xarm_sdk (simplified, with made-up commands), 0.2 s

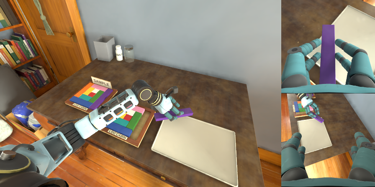R 535 -284 344, 32 73 -60, 94 -30 14, 112, tips 19 -66 131, 19 66 131, -19 66 131, -19 -66 131. L 566 68 100, 44 -58 -68, -80 -60 0, 28, tips 19 22 131, 19 -22 131, -19 -24 132, -19 24 131. Base. Camera 129 35 581, 66 32 -67, 44 -90 0
right.set_servo_cartesian([534.9, -284.3, 344.0, 167.1, -51.7, 82.6])
right.set_gripper_position(850)
right.move_thumb(18.6, -65.9, 131.2)
right.move_index(18.6, 65.7, 131.2)
right.move_middle(-18.6, 65.7, 131.2)
right.move_ring(-18.6, -65.7, 131.2)
left.set_servo_cartesian([566.4, 67.7, 100.2, -179.9, -46.8, -53.3])
left.set_gripper_position(215)
left.move_thumb(18.6, 22.3, 131.0)
left.move_index(18.6, -22.2, 130.8)
left.move_middle(-18.6, -24.4, 131.7)
left.move_ring(-18.6, 23.8, 131.1)
base.move(0.0, 0.0, 0.0)

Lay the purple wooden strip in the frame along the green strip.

right.set_servo_cartesian([534.9, -284.4, 344.0, 167.0, -51.7, 82.6])
left.set_servo_cartesian([548.4, 100.5, 100.3, -179.9, -46.7, -40.3])
left.set_gripper_position(217)
left.move_thumb(18.6, 22.5, 131.1)
left.move_index(18.6, -22.5, 130.9)
left.move_middle(-18.6, -18.4, 129.7)
left.move_ring(-18.6, 17.9, 129.6)
